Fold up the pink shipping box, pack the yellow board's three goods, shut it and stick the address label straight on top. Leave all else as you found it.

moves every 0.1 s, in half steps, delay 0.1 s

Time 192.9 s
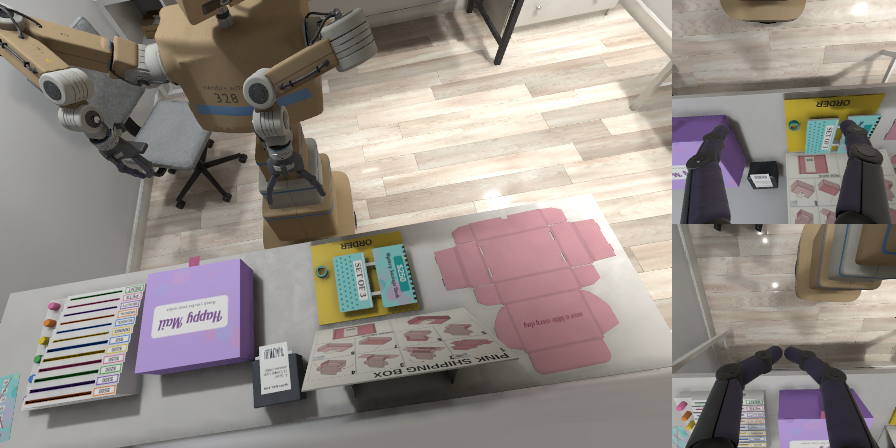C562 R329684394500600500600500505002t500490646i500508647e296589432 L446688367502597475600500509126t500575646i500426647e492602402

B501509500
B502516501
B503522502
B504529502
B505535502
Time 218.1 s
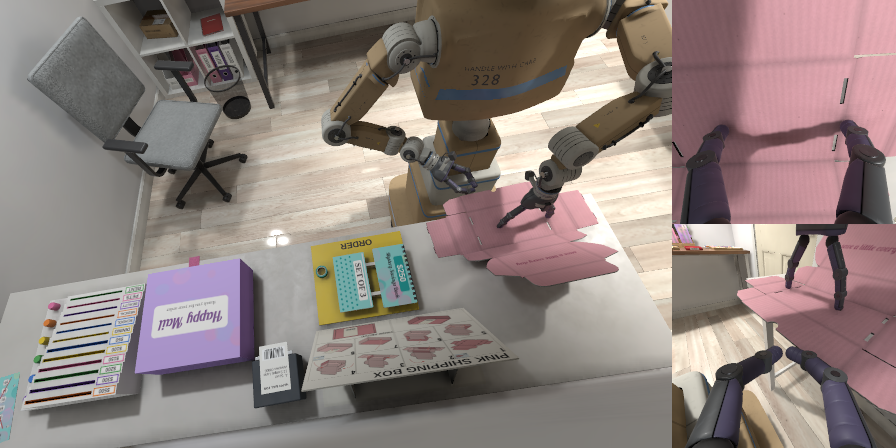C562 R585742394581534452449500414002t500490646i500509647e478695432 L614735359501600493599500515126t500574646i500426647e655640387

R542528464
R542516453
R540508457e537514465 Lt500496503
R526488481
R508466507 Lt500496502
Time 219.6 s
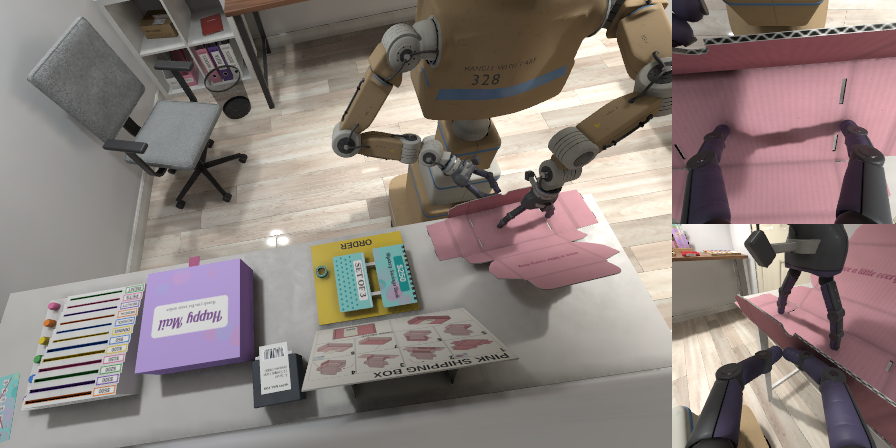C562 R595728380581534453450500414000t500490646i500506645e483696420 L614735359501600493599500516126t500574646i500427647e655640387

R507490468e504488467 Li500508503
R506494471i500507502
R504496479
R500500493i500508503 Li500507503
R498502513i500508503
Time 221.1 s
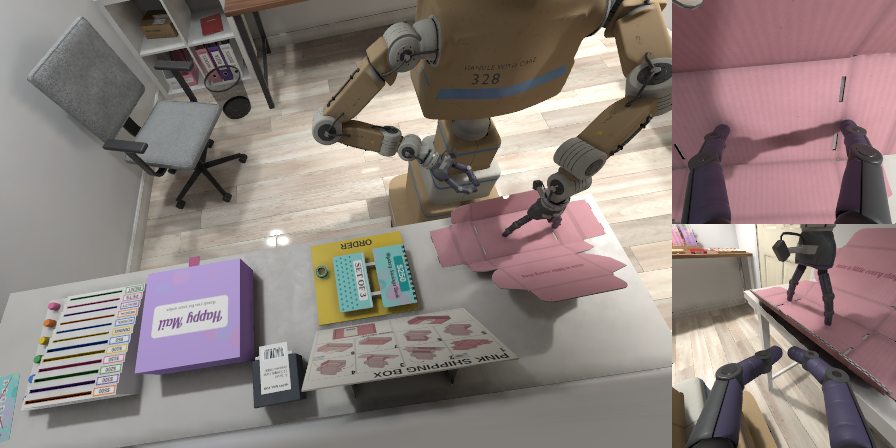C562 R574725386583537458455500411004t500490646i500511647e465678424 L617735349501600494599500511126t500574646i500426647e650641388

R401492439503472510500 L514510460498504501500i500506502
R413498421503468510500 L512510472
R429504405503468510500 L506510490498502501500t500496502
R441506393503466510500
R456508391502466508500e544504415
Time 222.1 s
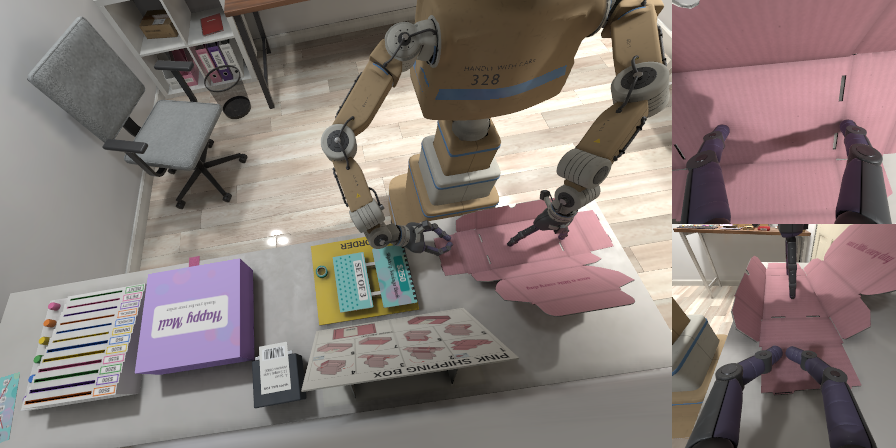C562 R555732340589545507507502400003t500490646i500510647e488666386 L618735342501600493600500508126t500574646i500427647e647643389

R517504469 Lt500497501
R506500494 Li500505501
hold
hold
Rt500488501i500512500 Li500504502
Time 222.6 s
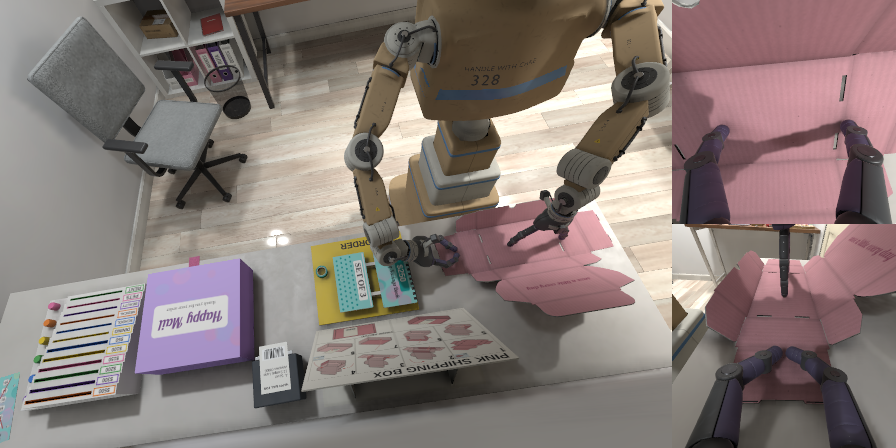C562 R557733335588547510511500401003t500490646i500510647e495665381 L618735342501600493600500508126t500575646i500427646e647643389

Rt500476501i500524500
Rt500467500i500533500
R502498503t500464499i500537499
Rt500463499i500539499
Rt500472500i500532499
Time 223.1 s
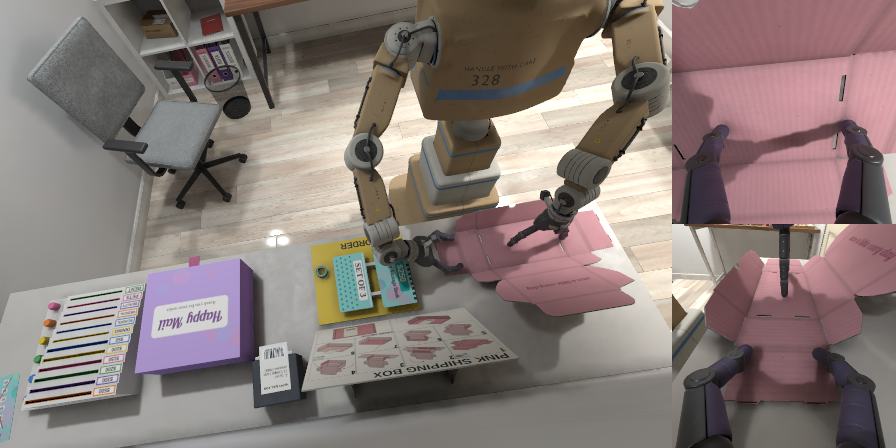C562 R557733335588547510511500401095t500443647i500554648e495665381 L618735342501600493600500508126t500574646i500426647e647643389

Rt500485500i500520499
Rt500493499 Li500504502
Rt500496499
Rt500498499
hold
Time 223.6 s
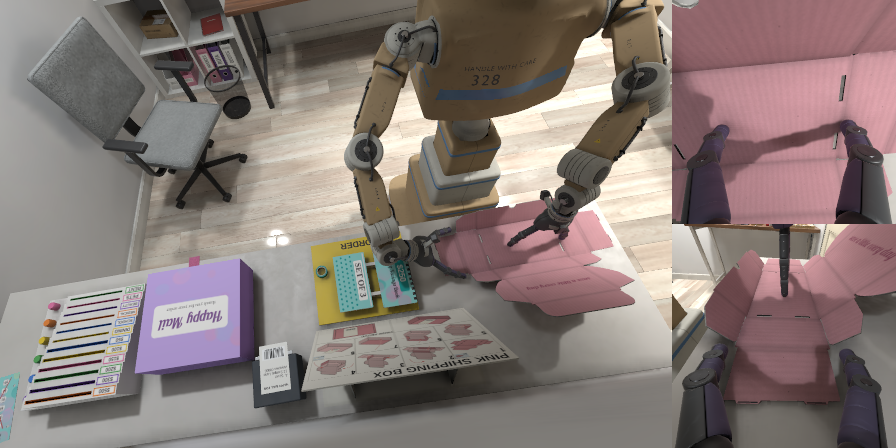C562 R557733335588547510511500401126t500425646i500574647e495665381 L618735342501600493600500508126t500574646i500426647e647643389

R501500513498498497500t500506500i500495500
R502504531495498491500t500506500 Lt500496502
R509504541494498490500t500506500i500496500
R522502538494498490500i500496500
R540502530498498492500t500507502i500488503
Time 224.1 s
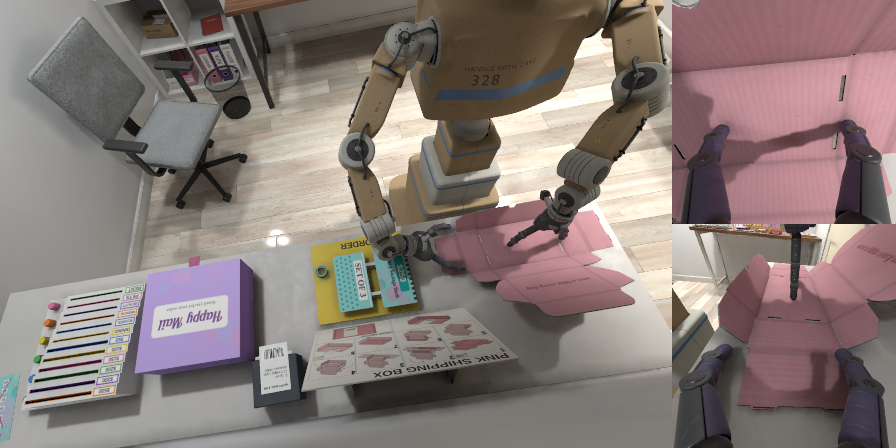C562 R559734342590542510513495401119t500433646i500568647e490669385 L618735342501600493600500508126t500574647i500426647e647643389

R558500520499498494500t500501500i500498500 Lt500497501i500503501
R556492505502500499500t500508502i500486502
R534482487502500503500t500497499i500504498
R516476475504500507500t500497499
R510474469502500508500t500495498 Lt500498501
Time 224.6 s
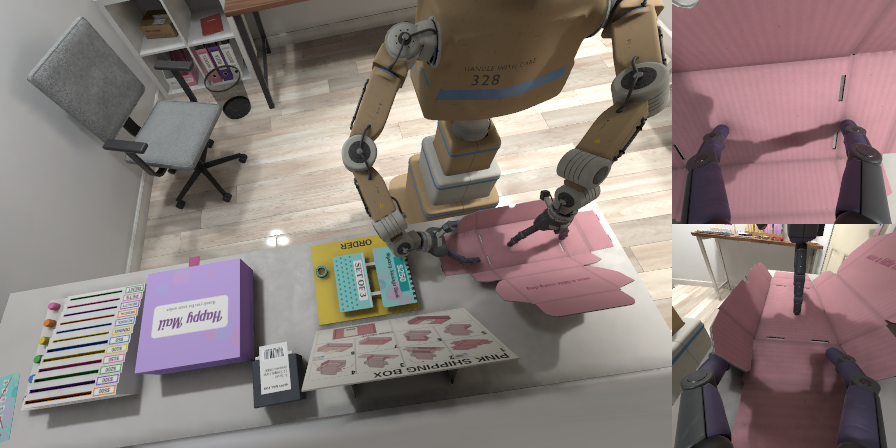C562 R569732341590541511514497401112t500434646i500563648e494669383 L618735342501600493600500508126t500574646i500426647e647643389

R515474473503500510500t500498499
R526474481503500510500
R536482491502500508500 Lt500498500
R547490501
R553494509t500502501 Lt500499500
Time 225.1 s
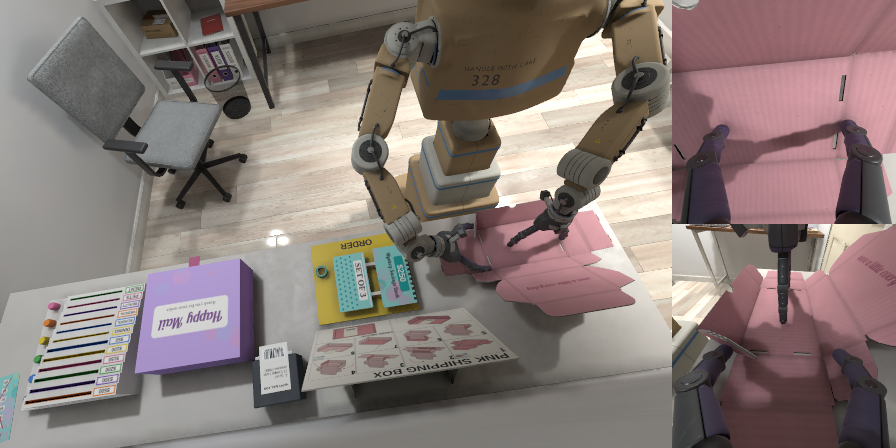C562 R576728337587547512514499401118t500432645i500566647e500665379 L618735342501600493600500508126t500575646i500426647e647643389

R557498511
R551500512500502500500 L503508505t500498501
R542504513t500502501 Lt500497501
R528506512
R514502508 Lt500496502i500503501
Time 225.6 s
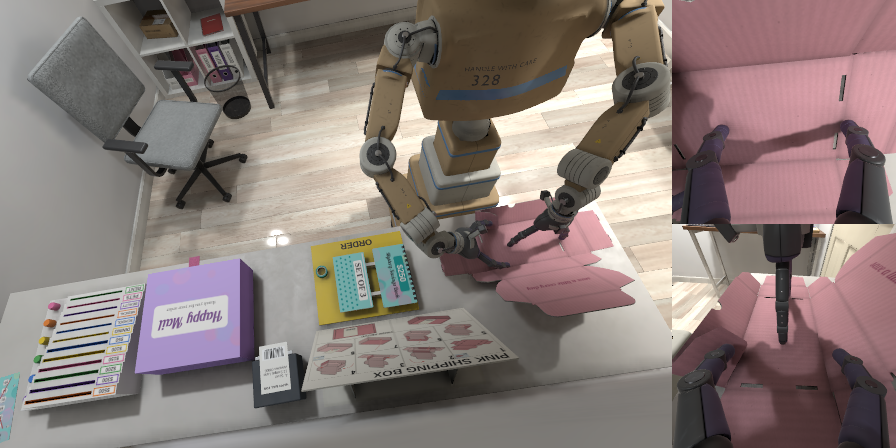C562 R588729339587547512514500401115t500434646i500566647e505668379 L618735342500600493600500508126t500575646i500426647e647643389

R489496502
R459492496 Lt500496502i500503501
R431492491t500499499 Lt500496502
R413494490 Lt500496502
R408498488 Li500503502
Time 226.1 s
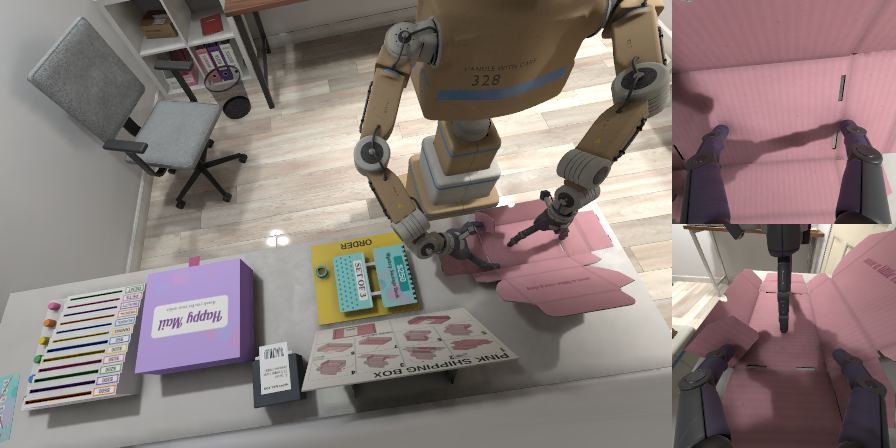C562 R575728337588547511513499401115t500434646i500566647e499666380 L618735342501600493600500508126t500574646i500426646e647643389

R406504489t500499500e486482499
R425514481503504498500e510496494
R461526467508510493500e554524490 Lt500497501
R502530467509512492500
R533524477507510492500 Lt500498501i500503501
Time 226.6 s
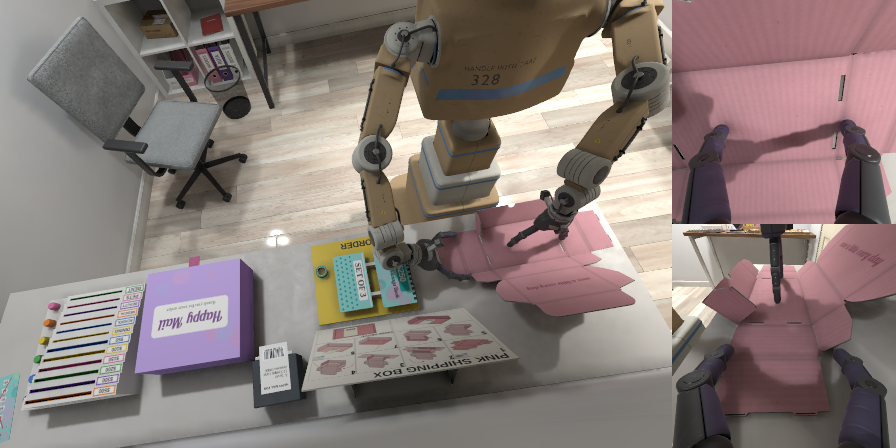C562 R560733330590543509508504400116t500433646i500566646e505668379 L618735342501600493600500508126t500574647i500426647e647643389

R552514491503508494500
R564506503
R552494514499500498500 Lt500498500
R526480525497494502500
R501472530494490506500 Lt500499500
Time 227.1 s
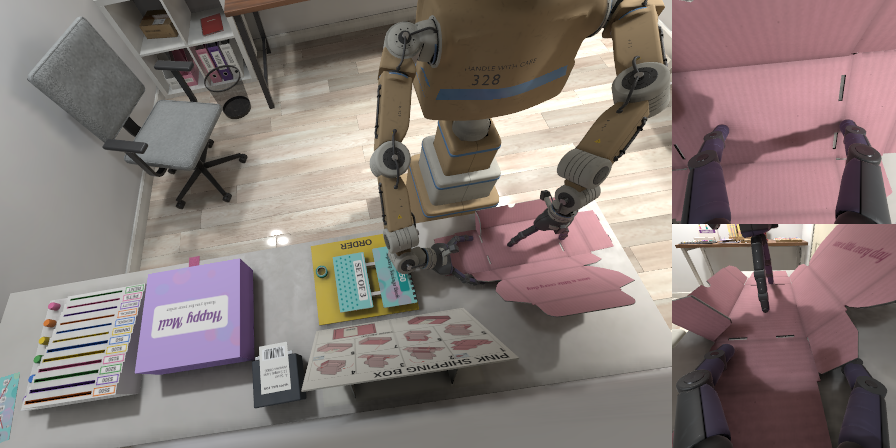C562 R572734331591540508507504400116t500433646i500566646e509671379 L618735342501600493600500508126t500574646i500426647e647643389

R493468532495488507500 Li500503501
R503470533495490507500
R517472529495494507500
R532478523494496506500i500498501 Li500502500
R546488515 Lt500498501
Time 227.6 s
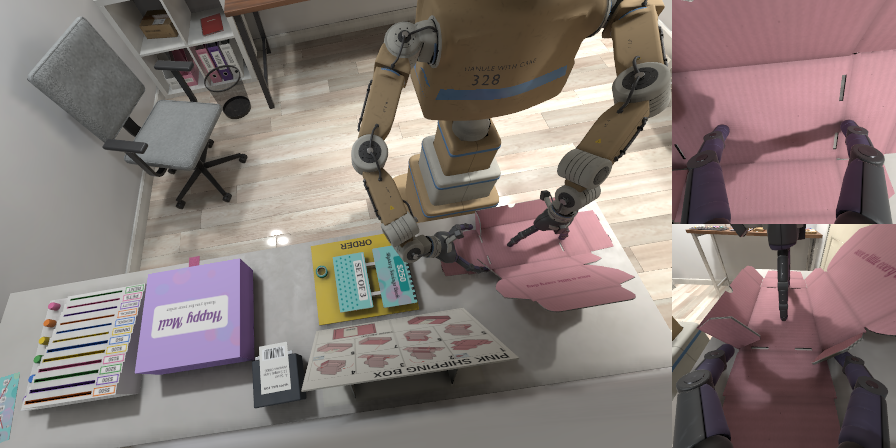C562 R574728337588547512513500401117t500433646i500567646e498666380 L618735342500600493600500508126t500575646i500426647e647643389

R553494511i500498501
R555498512500500500500 Lt500497501i500502501
R552500510
R545506506i500498500
R533506502t500501500i500498500
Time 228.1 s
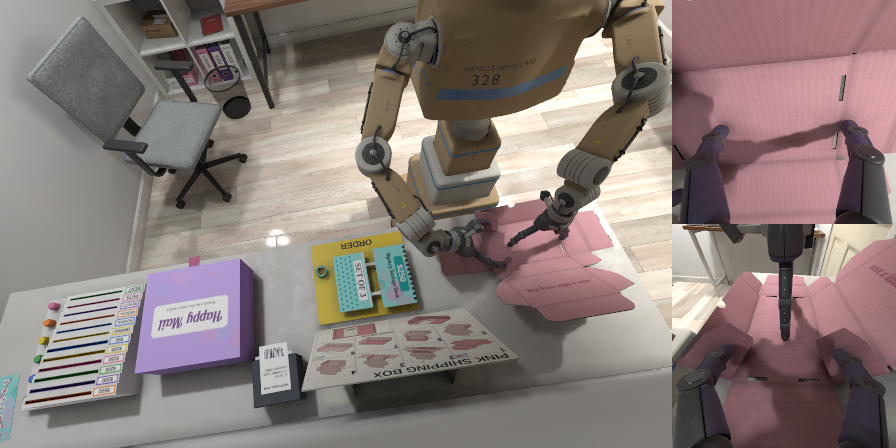C562 R586728339587547512513500401115t500433646i500565647e503668379 L618735342501600493600500508126t500575646i500426646e647643389

Lt500497502
R488496500 Lt500496502
R460492498i500501500
R436492493 Li500503502
R419494491t500499500i500502500 Lt500497501
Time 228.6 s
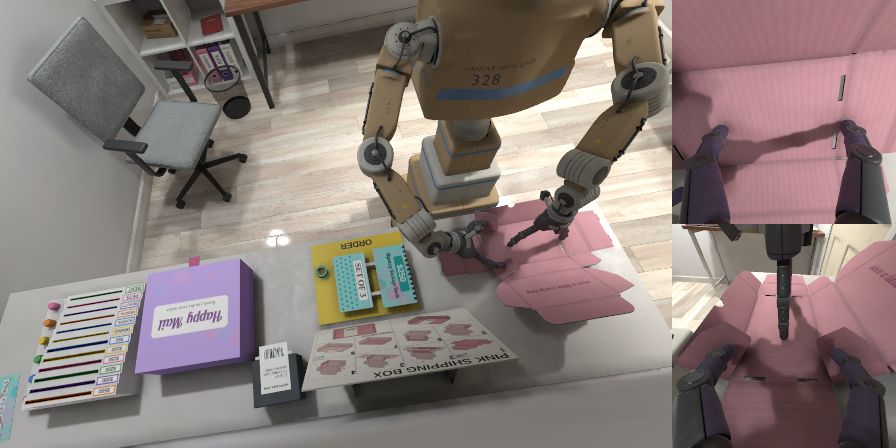C562 R580728338587547511513499401113t500434646i500564647e501667380 L618735342501600493600500508126t500574646i500425646e646643389

R416506490
R421524490
R443524493
R476512498
Lt500497501i500503501
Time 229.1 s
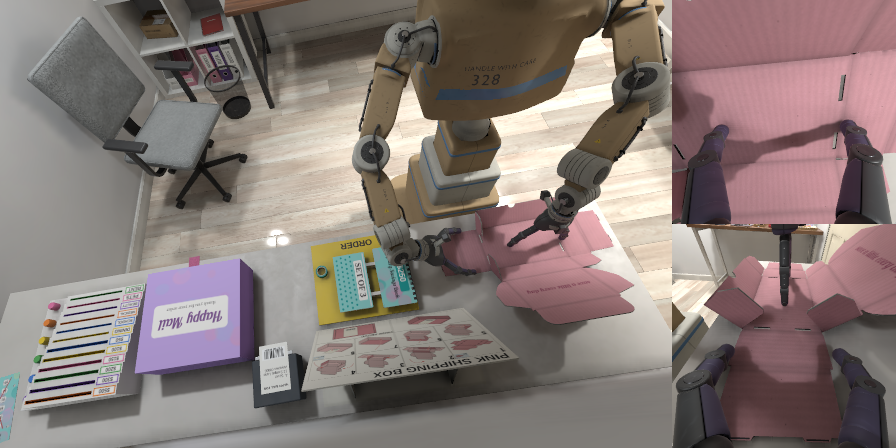C562 R563733335588547512513500401116t500434646i500566647e500666379 L618735342501600493600500508126t500574646i500426647e647643389

hold
R503496505
hold
hold
Rt500498499i500502499
Rt500488496i500512496
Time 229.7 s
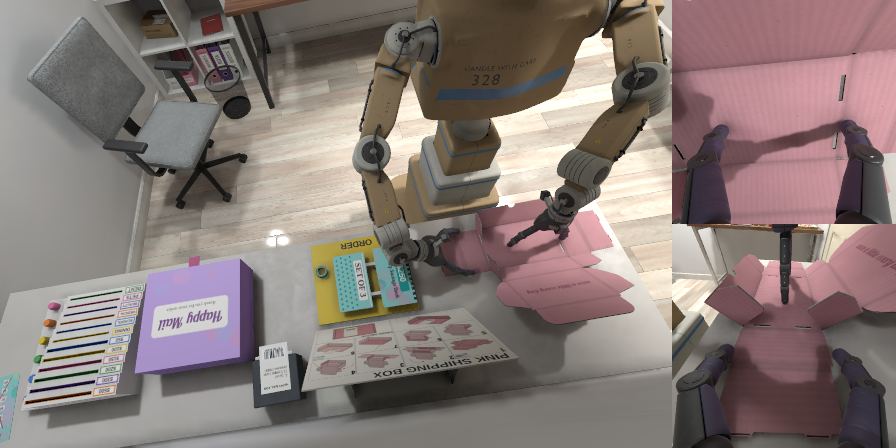C562 R563733336587547512513500401116t500433646i500566647e500666380 L618735342501600493600500508126t500575646i500426647e647643389

Rt500477490i500525490
Rt500471484i500531485
Rt500479486i500525485 Lt500496502
Rt500487489
Rt500495495
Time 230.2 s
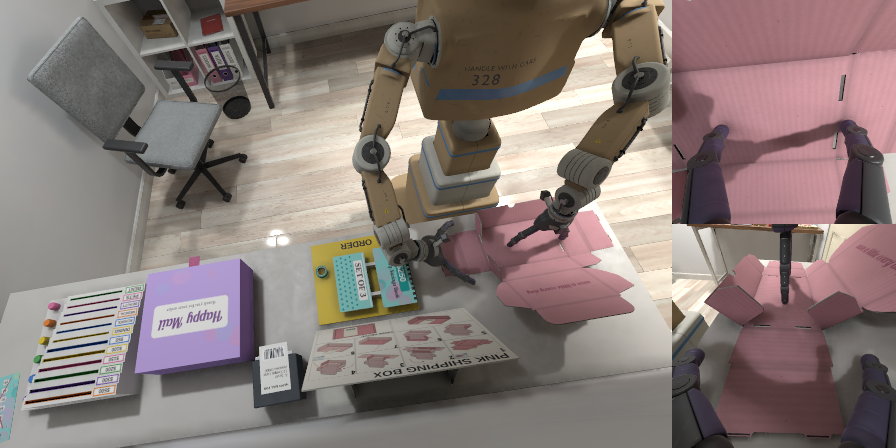C562 R563733336587547512513500401126t500402629i500599631e500666380 L618735342501600493600500508126t500574646i500426647e647643389

Ri500502498
hold
R515500505 Lt500497501
R537508509
R554516510 Li500504501
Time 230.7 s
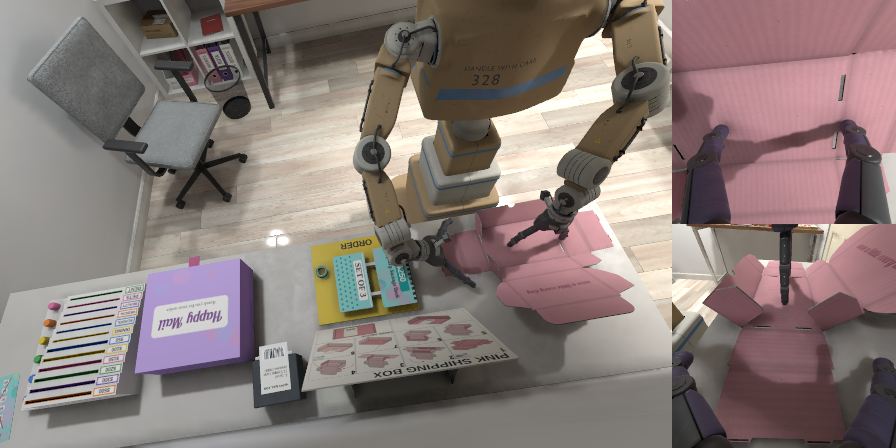C562 R567734336588547512513500401126t500399626i500602628e501667379 L618735342501600493600500508126t500574646i500426647e647643389

R559516510
R557514511 Lt500497501
R555508512
R557502511 Lt500498501
R554498510e521506497
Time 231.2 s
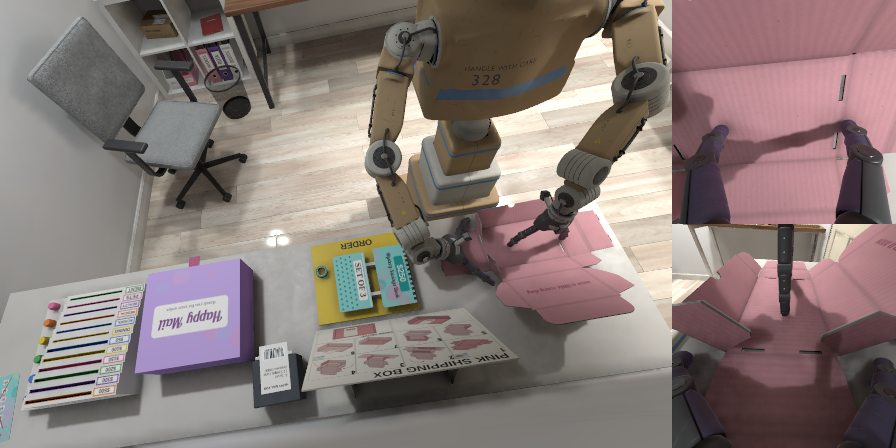C562 R582737338587547512514500401126t500399626i500602629e509672379 L618735342501600493600500508126t500575646i500426646e647643389

R542498508e517502497
R522498506e512502497
Re510502497
R508494507 Lt500497501
Ri500499501 Li500502501
